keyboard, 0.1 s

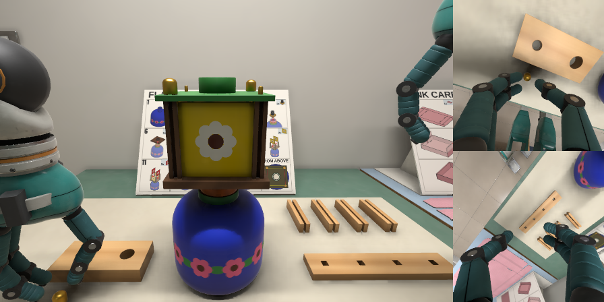R 247 48 223, 0 100 -1, -72 1 69, 50, tips 0 -34 146, 12 33 147, -12 33 147. L -211 229 212, 0 100 -1, 94 1 33, 20, tips 0 19 146, 12 -18 146, -12 -18 147. Base. Head 0 17. Camera 282, 0 30 96, 100 0 0

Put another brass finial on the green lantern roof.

R> x1 L> a1 f7 s1
